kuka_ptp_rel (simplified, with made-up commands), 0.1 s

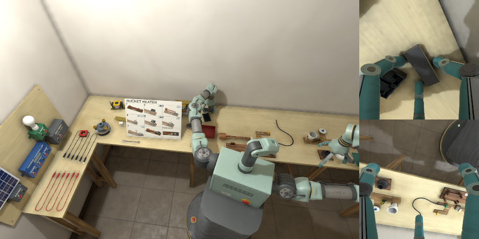R joints 154 76 -124 112 -123 145 69, 330 -438 256, 0 0 -100, 0 100 0, 142, tips 0 -82 147, 71 41 147, -71 41 147. L joints 89 32 -96 47 -117 101 -6, 645 344 16, 0 0 -100, 98 19 0, 57, tips 0 37 147, 32 -18 147, -32 -19 147. Torso joints 264. Base. Camera -512 104 1300, 58 26 -77, 38 -92 -2

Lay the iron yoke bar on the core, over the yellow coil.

L: GRIP(54.7)
L: SET_thumb({thumb_x 0.0, thumb_y -4.5, thumb_z 0.0})
L: SET_index({index_x -5.0, index_y 2.8, index_z 0.1})
L: SET_middle({middle_x 4.5, middle_y 2.6, middle_z 0.0})
